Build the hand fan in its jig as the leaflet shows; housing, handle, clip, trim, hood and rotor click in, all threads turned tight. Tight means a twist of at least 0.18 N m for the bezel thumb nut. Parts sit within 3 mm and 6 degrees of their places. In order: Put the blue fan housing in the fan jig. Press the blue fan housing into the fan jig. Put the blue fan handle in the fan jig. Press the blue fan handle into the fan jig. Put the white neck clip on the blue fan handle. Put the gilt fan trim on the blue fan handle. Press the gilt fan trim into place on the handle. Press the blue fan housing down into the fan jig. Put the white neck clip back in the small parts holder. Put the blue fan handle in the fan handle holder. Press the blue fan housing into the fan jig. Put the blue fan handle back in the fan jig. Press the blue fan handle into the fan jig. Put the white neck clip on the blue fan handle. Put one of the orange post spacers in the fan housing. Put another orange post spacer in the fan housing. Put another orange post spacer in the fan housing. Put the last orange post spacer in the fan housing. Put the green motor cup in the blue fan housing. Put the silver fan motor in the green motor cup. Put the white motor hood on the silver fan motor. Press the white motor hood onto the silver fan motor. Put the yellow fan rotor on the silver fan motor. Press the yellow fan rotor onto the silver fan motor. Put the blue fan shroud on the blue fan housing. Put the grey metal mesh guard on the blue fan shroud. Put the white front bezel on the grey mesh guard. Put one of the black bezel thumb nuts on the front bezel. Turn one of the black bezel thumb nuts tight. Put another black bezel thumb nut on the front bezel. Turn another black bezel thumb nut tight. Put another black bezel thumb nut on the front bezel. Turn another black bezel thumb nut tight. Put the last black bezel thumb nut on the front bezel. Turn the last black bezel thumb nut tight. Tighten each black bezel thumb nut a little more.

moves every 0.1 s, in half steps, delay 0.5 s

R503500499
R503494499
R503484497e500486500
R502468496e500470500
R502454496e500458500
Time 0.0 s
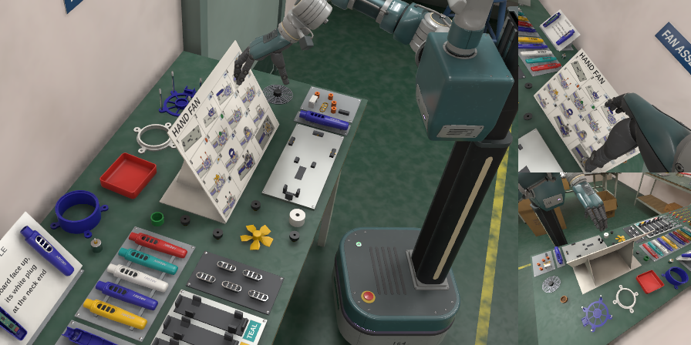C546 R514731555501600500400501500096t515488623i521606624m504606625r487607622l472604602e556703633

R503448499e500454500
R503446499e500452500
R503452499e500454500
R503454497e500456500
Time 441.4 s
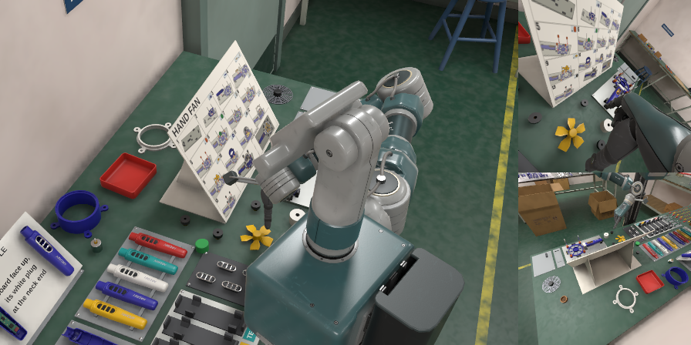C546 R523773486501600499515501599072t515488623i515606623m506544574r490540566l479539560e587694494

B466469500
B474477500
B485486500
hold
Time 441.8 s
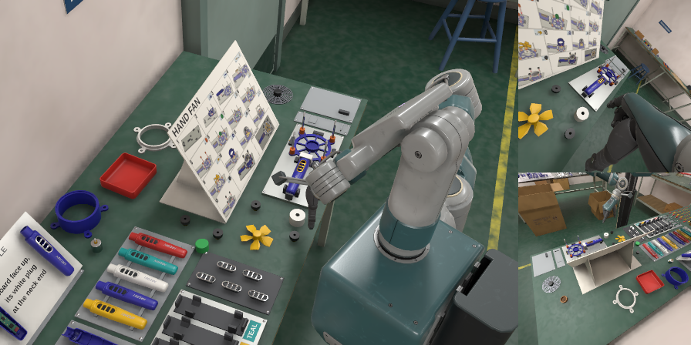C546 R549772486500600499515501599072t515488623i515606623m506544574r490540566l479539560e611694494

hold
hold
hold
hold
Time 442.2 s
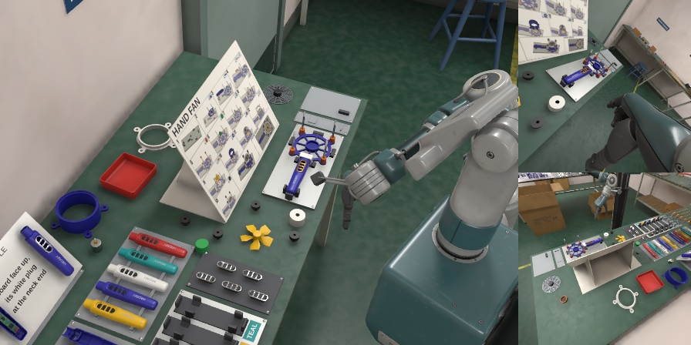C546 R568772486500600500515501599072t515488623i515606623m506544574r490540566l479539560e630694495

hold
hold
hold
hold
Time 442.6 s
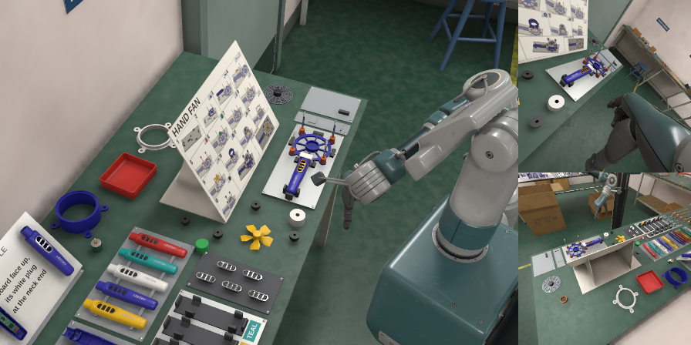C546 R567772486500600499515501599072t515488623i515606623m506544574r490540566l479539560e632694495

hold
hold
hold
hold
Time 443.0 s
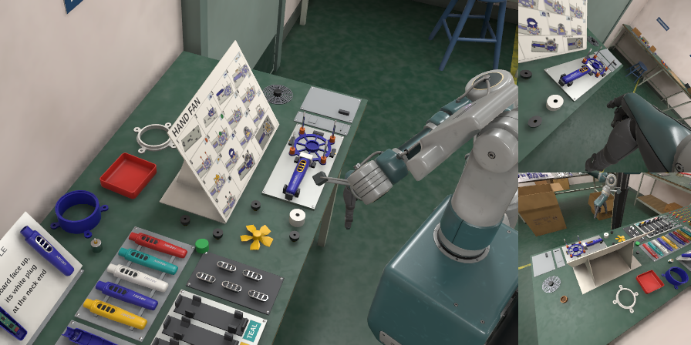C546 R568772487500600499515501599072t515488623i515606623m506544574r490540566l479539560e633694495

hold
Re515512495
Re519526491
R502500496e522530490
Re520528489
Re520528489
Re518528488
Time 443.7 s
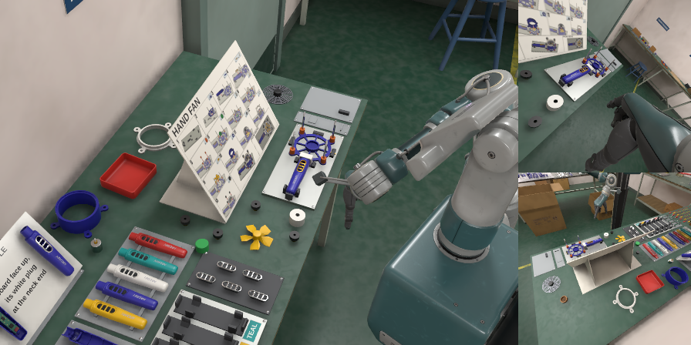C546 R568772487500600499515501599072t515488623i515606623m506544574r490540566l479539560e633694495

Re518526488
Re516526487
Re516526487
Re516526487
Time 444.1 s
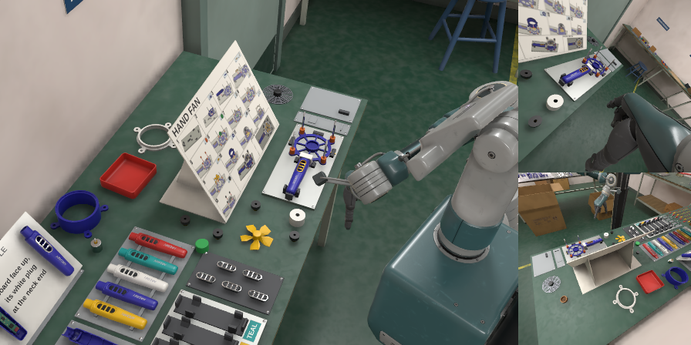C546 R568772487500600499515501599072t515488623i515606623m506544574r490540566l479539560e636700493

Re514526487
Re513526486
Re515528485
Re516530483
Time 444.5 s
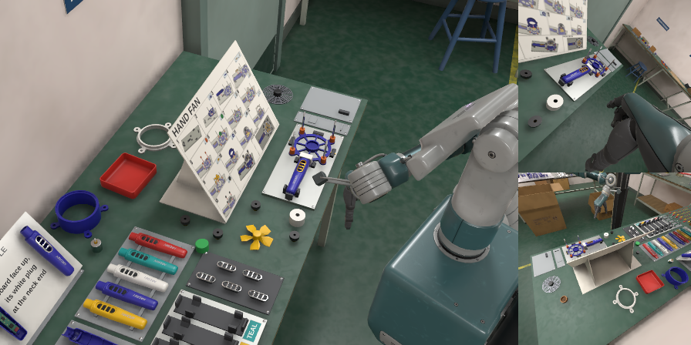C546 R568772487500600500515500599072t515488623i515606623m506544574r490540566l479539560e639705491

Re515532480
Re513532479
Re514536478
Re513540475
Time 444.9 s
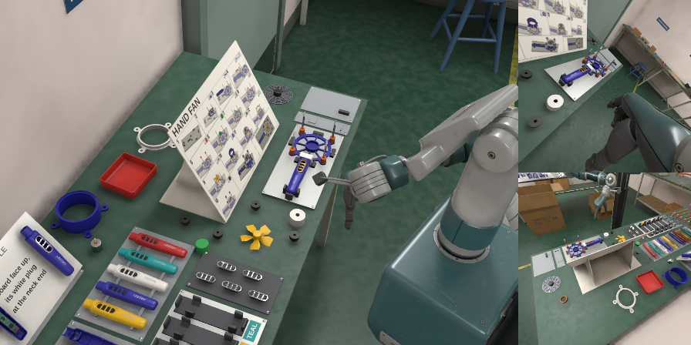C546 R568772487500600500515500599072t515488623i515606623m506544574r490540566l479539560e641711488

Re510530480
hold
hold
hold
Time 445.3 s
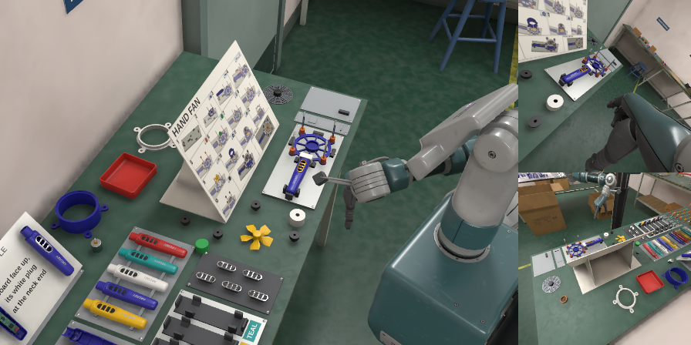C546 R568772487500600500515500599072t515488623i515606623m506544574r490540566l479539560e643719484

hold
hold
hold
hold
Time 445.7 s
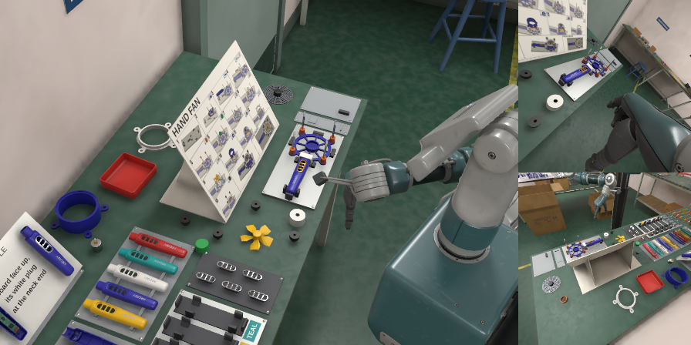C546 R568772487500600500515500599072t515488623i515606624m506544574r490540566l479539560e644725480

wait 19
R472506495496492505500t500511502i500496502
R440512492491484511500t500517502i500490502
R411518489489476515500t500517501i500488501
R397518487490472520500t500513500i500490500
R391520487489470521500t500512500i500494499
R391522487490470524500t500507500i500492499
R390522488492470525500t500506500i500489500
R390522488492470525500i500489500
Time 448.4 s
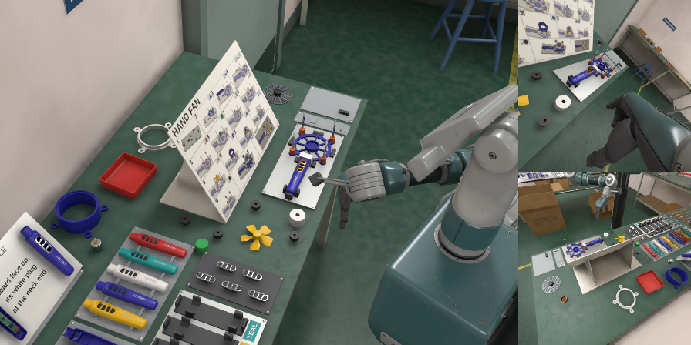C546 R562774486497600496509504600060t515497624i515600625m506544574r490540566l479539560e642728480

R390522488494470526500t500504500i500498500l500500499e453526493
R391522487495472526500t500499500i500499500l500501500e453524493
R391522487495472528500t500499500i500497500
R391522487495472528500t501503499i501492499m500500499r500500499l500500499
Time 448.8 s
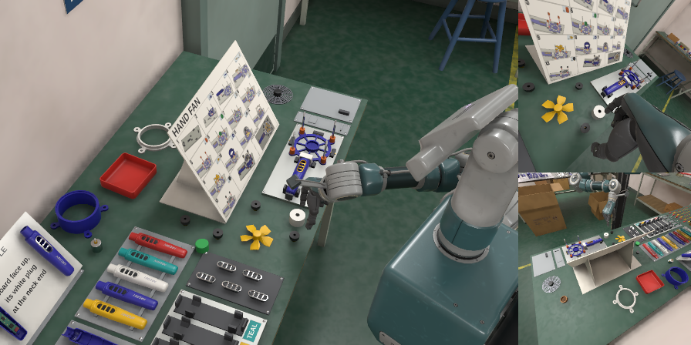C546 R540778484485598487487511599038t515513624i515588626m506544574r490540566l479539560e632736480

R390522488497472529500t500501500i500499500m500499500r500501500l500499500
R394522488499474528500i499501500m500500501r500500501
R411518491500480526500i499502500m500500501r500500501l500500501
R430514490499484519500
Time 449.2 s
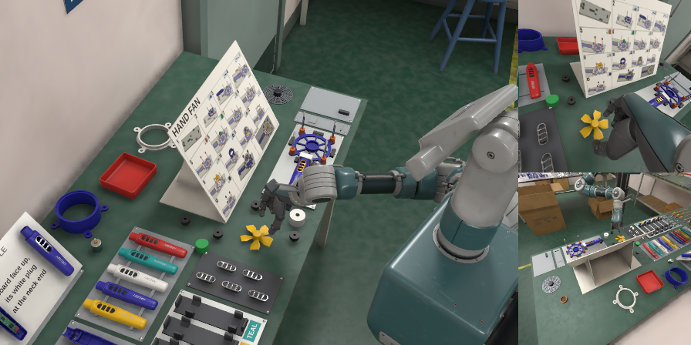C546 R516783482472593477465512593031t515516624i515581625m506544574r490540566l479539559e621743478

R455510494499490513500
R474506495501494509500
R488502497
hold
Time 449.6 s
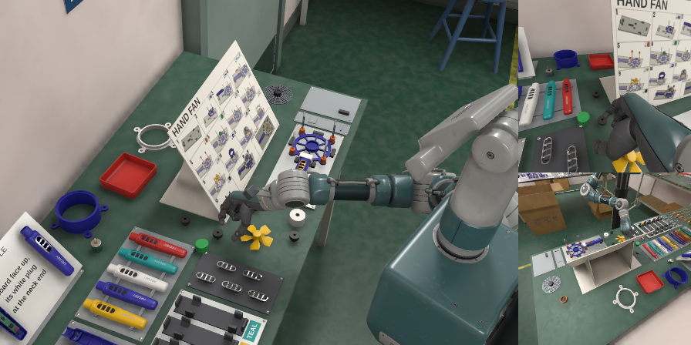C546 R493788479460586468445506584029t515517624i515577625m506543574r490541566l478539559e609748475

hold
hold
hold
R499504497496500498500
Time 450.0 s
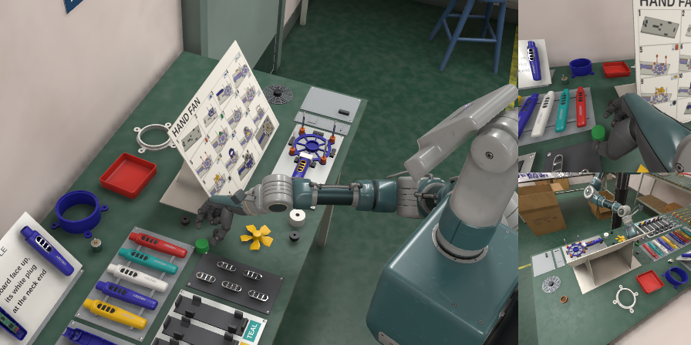C546 R482790478455582464438501579029t515516624i515577625m506543575r490540567l478539560e602749474

R497510497494498498500
R497514497493496495500e489488511
R497516497494496493500e488488512
R498514499493496495500e488490508
R496514498493496495500e489492506
R497512497493496495500
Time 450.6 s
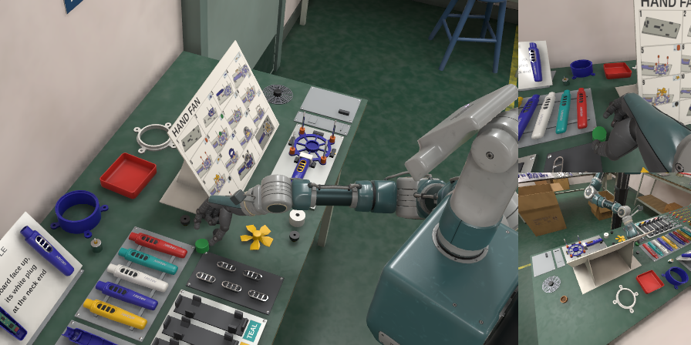C546 R481790478455581463438501578029t515516624i515577625m506543575r490540567l478539560e602749474

R497514497493498495500
R497514497495498496500
R497516497497498497500
R497514497
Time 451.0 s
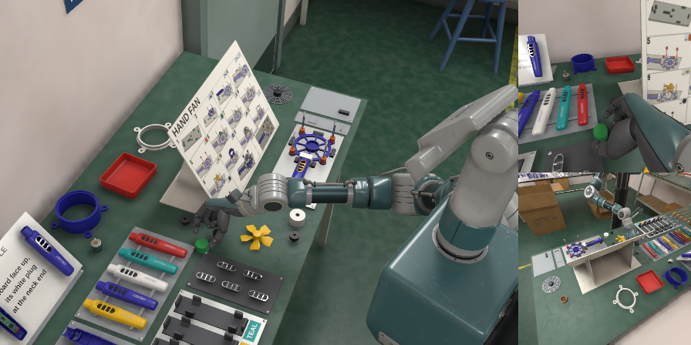C546 R481794478458581458436507577029t515516624i515577625m506543575r490540567l478539560e600748475

R499512497
R502506496
R502502496
hold
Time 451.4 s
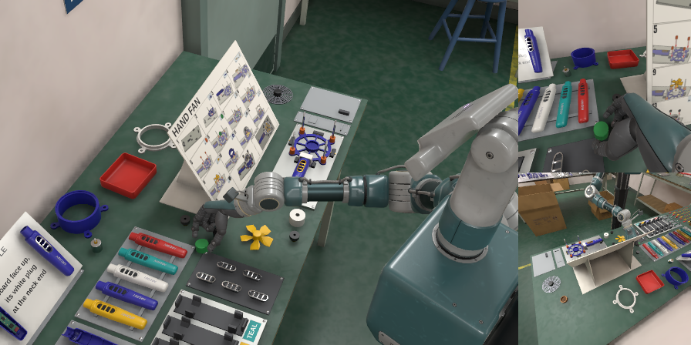C546 R480797478462580453435513575029t515516624i515577625m506543575r490540567l478539560e597747476

hold
hold
Rt500505500i500496500
hold
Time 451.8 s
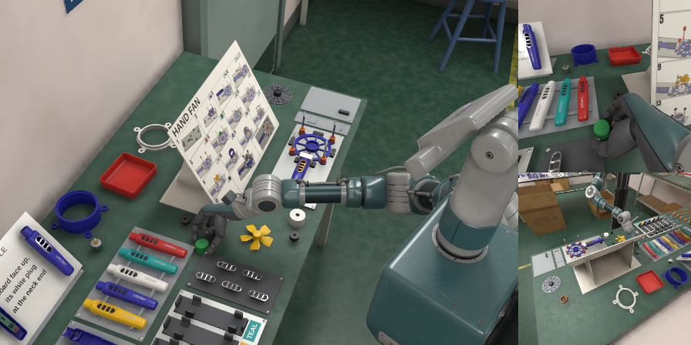C546 R480799477463580452435514574029t515516624i515577625m506543575r490540567l478539560e596747475

Rt500505500i500496500
Rt500504500i500496500
Rt500504500i500496500
Rt500504500i500496500
Rt500504500i500496500
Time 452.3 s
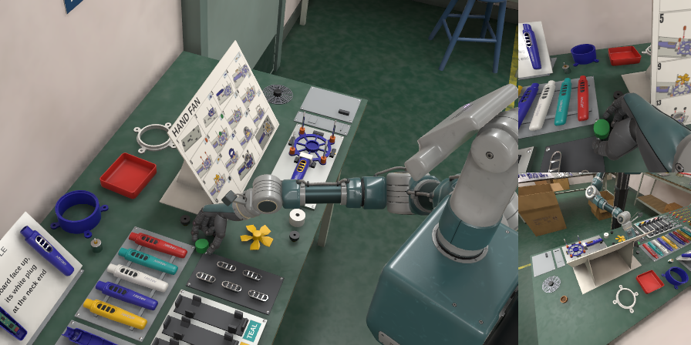C546 R480799477463580453435514574026t515518624i515575625m506543575r490540567l478539560e596747475

Rt500504500i500496500
Rt500501500i500499500
Rt500505499i500495499m500500498r500500498l501500499
Rt500510498i501491498m500500497r500500497l501500497
